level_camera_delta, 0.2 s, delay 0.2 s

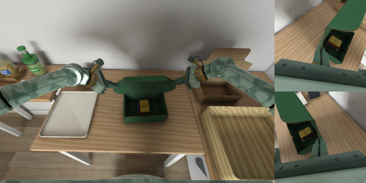R 192 469 429, -66 71 26, 32 -4 95, 3. L -114 471 411, 63 70 34, 44 4 -90, 2. Base. Head 0 52. Camera 654, 0 78 62, 100 0 0

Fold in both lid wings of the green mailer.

R485500479501557503501 L519503478499443498502 B500500500 E499500
